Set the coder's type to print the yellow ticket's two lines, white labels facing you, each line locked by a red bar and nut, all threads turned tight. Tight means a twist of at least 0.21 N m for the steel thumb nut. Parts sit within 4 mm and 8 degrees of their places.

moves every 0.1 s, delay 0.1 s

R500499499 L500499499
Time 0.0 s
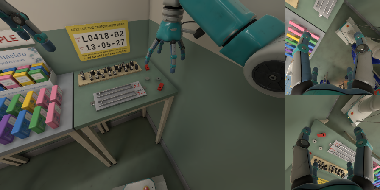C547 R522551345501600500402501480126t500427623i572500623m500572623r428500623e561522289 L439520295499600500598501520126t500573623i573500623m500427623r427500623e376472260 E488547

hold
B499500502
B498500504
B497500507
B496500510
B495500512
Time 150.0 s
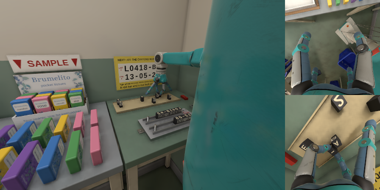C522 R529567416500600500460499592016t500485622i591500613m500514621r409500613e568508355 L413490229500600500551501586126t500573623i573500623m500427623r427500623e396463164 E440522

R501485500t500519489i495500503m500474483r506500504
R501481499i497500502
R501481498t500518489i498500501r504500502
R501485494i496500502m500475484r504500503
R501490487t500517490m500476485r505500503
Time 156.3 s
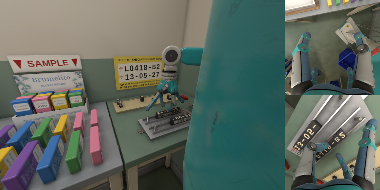C522 R525562365500600500459501591030t500478623i593500611m500522623r408500612e594507343 L413490229499600500551501586126t500573623i573500623m500427623r427500623e396463164 E440522

R484499562
R485498554501499501500
R488498545i502500498
R492499531
R495499518i502500498
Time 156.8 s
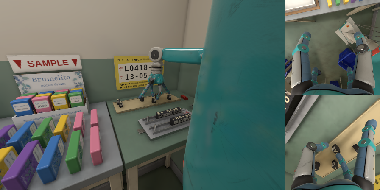C522 R518562392500600500458500591031t500478623i592500612m500522623r408500612e578508352 L413490229499600500551501586126t500573623i573500623m500427623r427500623e396463164 E440522

R498499508i502500498
Ri502500498
Ri502500498
hold
hold
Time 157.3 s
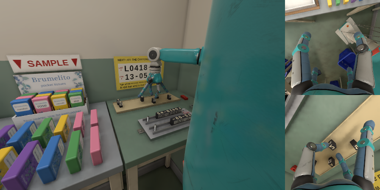C522 R517562395500600500458500591031t500478623i590500614m500522623r408500612e576508352 L413490229500600500551501586126t500573623i573500623m500427623r427500623e396463164 E440522

Ri504500497
hold
hold
R501501499500501500500i503500497
R502504499500502500500i503500497
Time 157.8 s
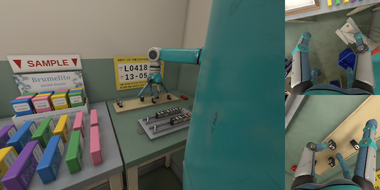C522 R518562395500600500459500591031t500478623i593500611m500522623r408500612e577508352 L413490229500600500551501586126t500573623i573500623m500427623r427500623e396463164 E440522

R502508499i503500497
R501510499500501500500
R500508499
R500505500
R500502500
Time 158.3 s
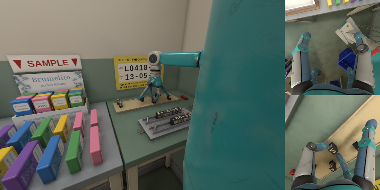C522 R518566394500600500460500592031t500478623i593500612m500522623r408500612e577510352 L413490229500600500551501586126t500573623i573500623m500427623r427500623e396463164 E440522

hold
hold
Rt500504500m500497500r495500496
Rm500496500
Rt500504500m500496500
Rt500502499m500497499r498500498
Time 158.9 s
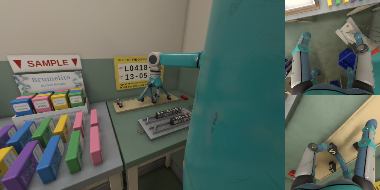C522 R518567394500600500460500592024t500481623i593500611m500519623r405500610e576510352 L413490229500600500551501586126t500573623i573500623m500427623r427500623e396463164 E440522

Rt500511495i502500499m500484492r501500500
Rt500503499i503500497m500495498r499500499
Rt500511495i501500499m500484492r501500500
Rt500520488i497500503m500473482r501500501
Rt500522486i495500504m500470479r504500503
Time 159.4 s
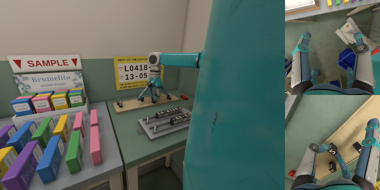C522 R518567394500600500460500592016t500485622i594500610m500514621r408500613e576510352 L413490229500600500551501586126t500573623i573500623m500427623r427500623e396463164 E440522

R501492499t500521487i495500504m500472481r505500503
R501485499t500519489i495500504m500474483r505500503
R500481500t500518489i494500504m500475484r506500504
R500480499t500517490m500476485r506500503
R502484494t500516491i495500503m500477486r506500503
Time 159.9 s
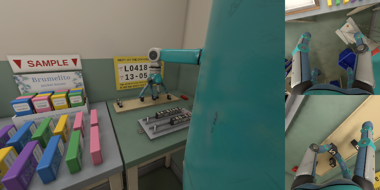C522 R518560394500600500460500592016t500485622i585500617m500514621r416500618e577507352 L413490229500600500551501586126t500573623i573500623m500427623r427500623e396463164 E440522

R504490485i495500503m500478486r506500503
R506495473t500515491i495500503m500478487r505500503
R508498460m500479487r505500502
R510499447t500515492i497500502m500479488e528503483
R512499438r502500501e528504481
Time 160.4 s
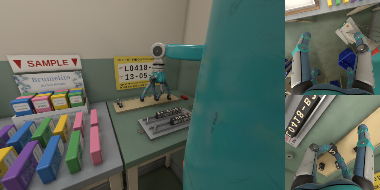C522 R521558377500600501460499592016t500485622i580500620m500515621r424500621e588506347 L413490229500600500551501586126t500573623i573500623m500427623r427500623e396463164 E440522

R513499435500499499500e527505480
R513499436t500514492i500500499m500480488e523505481
R511499443i501500499m500481489e518504484
R509499453499500500500t500513493i500500499
R506499467i497500501m500482490
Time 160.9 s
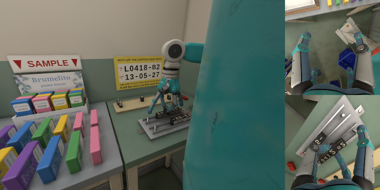C522 R527558345500600501459499591016t500485622i579500620m500515622r425500622e599508338 L413490229500600500551501586126t500573623i573500623m500427623r427500623e396463164 E440522

R504499480
R502499491
hold
hold
R500499500t500512493m500483491
Ri507500496r493500497
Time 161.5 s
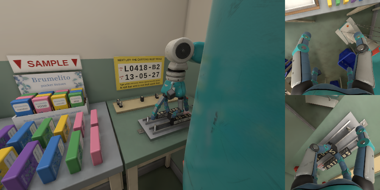C522 R528558340500600500459500591016t500485622i576500621m500515622r425500622e600509337 L413490229500600500551501586126t500573623i573500623m500427623r427500623e396463164 E440522

Ri515500491r485500491
Ri515500490r485500491
Ri515500489r488500491
Ri511500491r490500491
Rr492500493
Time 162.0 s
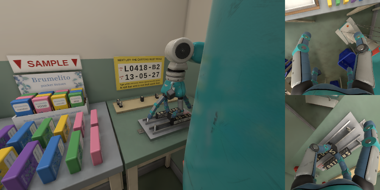C522 R528558340500600500459500591017t500485622i591500612m500515622r410500613e600509337 L413490229500600500551501586126t500573623i573500623m500427623r427500623e396463164 E440522

hold
hold
hold
hold
R500501499
R500503499
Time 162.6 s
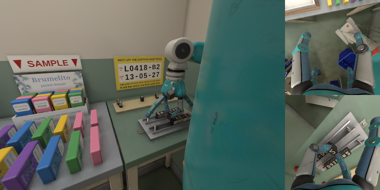C522 R528558340500600500459500591017t500485622i598500607m500515622r402500606e600509337 L413490229500600500551501586126t500573623i573500623m500427623r427500623e396463164 E440522

R500507500
R500511500
R500513500
R501513500
R502509500
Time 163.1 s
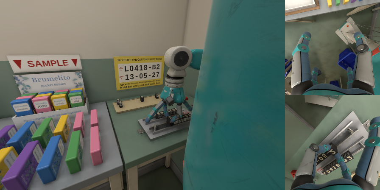C522 R528565340500600500459500591017t500485622i598500607m500515622r402500606e600511336 L413490229500600500551501586126t500573623i573500623m500427623r427500623e396463164 E440522

R503505501
R502503500
hold
R500500500
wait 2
Rt500509495m500487493
Rt500503498m500495498
Rt500499500i499500500m500501500
Rt500498500i499500500m500502500
Rt500497500i501500499m500503500
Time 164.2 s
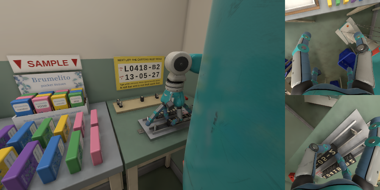C522 R528567340500600500459500591019t500483622i595500608m500516622r402500606e600512335 L413490229500600500551501586126t500573623i573500623m500427623r427500623e396463164 E440522

hold
hold
Rt500499501i501500499m500503501r501500501
R501497500t500498501i501500500
R501492500t500498501i500500501m500503501r502500502
R500487500
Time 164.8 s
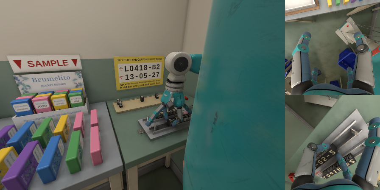C522 R528566340500600500459500591027t500480623i598500607m500520623r402500607e600511335 L413490229500600500551501586126t500573623i573500623m500427623r427500623e396463164 E440522

R495488503500496500500t500499500
R488491508500491500500t500499500
R478495516500482500500
R467498525500473500500
R457499532500464500500
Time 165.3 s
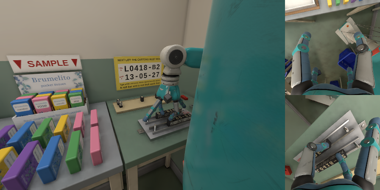C522 R521562345500600500442500581030t500478623i596500608m500521623r404500608e591509344 L413490229499600500551501586126t500573623i573500623m500427623r427500623e396463164 E440522

R450499537500458501500
R447498539500456501500e446506523
R446498539500456501500e444509518
R446498539500455501500
R447498538501456501500
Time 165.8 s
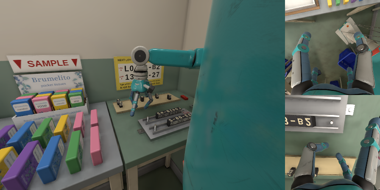C522 R493562366500600500401500516030t500478623i596500609m500521623r404500608e561511356 L413490229499600500551501586126t500573623i573500623m500427623r427500623e396463164 E440522

R454498534501461501500
R462498528501468501500
R474498519501477501500
R485498511501486500500
R494498505501494500500
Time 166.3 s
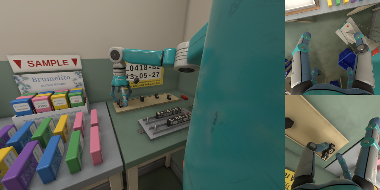C522 R473562381500600500409500458030t500478623i596500609m500521623r404500608e541510358 L413490229499600500551501586126t500573623i573500623m500427623r427500623e396463164 E440522

hold
R500499499500500501500
hold
hold
R501499500
